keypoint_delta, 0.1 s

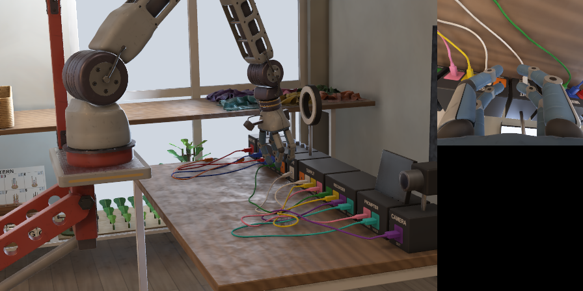R 157 438 1929, 14 99 8, -50 0 87, 23, tips 18 -19 147, 18 20 146, -18 19 147, -18 -20 147. Base. Camera 527, -1 20 98, 100 3 0

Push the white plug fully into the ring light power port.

R495513535505500499499499506t500499500i500500500m500500500r500500500 B500500500
